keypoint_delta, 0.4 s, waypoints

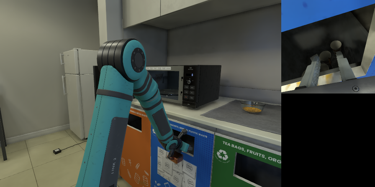R 296 505 888, 68 49 55, 62 3 -79, 34. Base. Camera 1187, 0 17 98, 100 1 0

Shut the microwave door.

R387385470495498506474535501 B500500500
